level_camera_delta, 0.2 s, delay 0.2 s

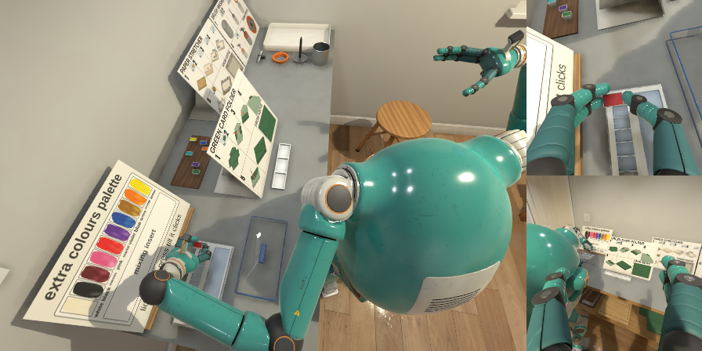R 501 458 610, -98 11 -16, -17 -12 98, 126, tips 0 -75 146, 12 74 147, -12 74 147. L -257 762 236, 8 76 64, 93 17 -33, 20, tips 0 19 144, 12 -13 145, -12 -22 146. Base. Camera 847, -6 84 54, 100 7 0

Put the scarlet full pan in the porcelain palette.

R500500500 L489522413500502500485t500495498i500500500m500510497 B500500500
